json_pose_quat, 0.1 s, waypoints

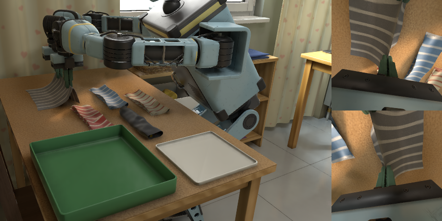R 567 -189 69, -1 1 -100, 99 15 0, 2. L 546 -60 69, 0 0 -100, -99 -15 0, 2. Base. Camera 679 1203 506, -37 -84 -40, -92 38 5
{"right": {"position": [0.567, -0.189, 0.069], "rotation": [0.006, -0.651, -0.759, -0.002], "gripper": 0.002}, "left": {"position": [0.546, -0.060, 0.069], "rotation": [0.002, -0.760, 0.650, 0.001], "gripper": 0.002}, "base": [0.000, 0.000, 0.000]}

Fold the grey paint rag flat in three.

{"right": {"position": [0.557, -0.190, 0.080], "rotation": [0.003, -0.648, -0.761, -0.001], "gripper": 0.000}, "left": {"position": [0.536, -0.061, 0.081], "rotation": [0.003, -0.760, 0.650, 0.005], "gripper": 0.006}, "base": [-0.001, 0.000, 0.000]}
